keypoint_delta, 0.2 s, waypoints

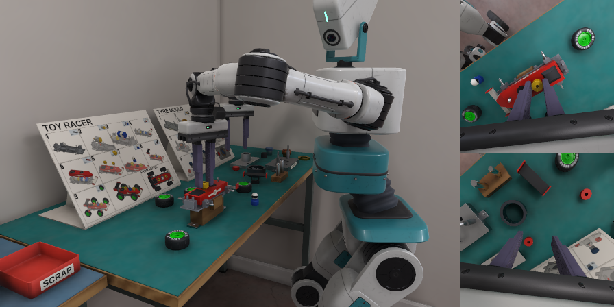R 25 274 1321, 0 100 0, -94 0 -35, 63. L -69 282 885, 0 100 0, -76 0 -65, 24. Base. Camera 392, 0 22 97, 100 -1 0

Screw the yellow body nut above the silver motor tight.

R501500500 L501500500494501496505500505 B500500500
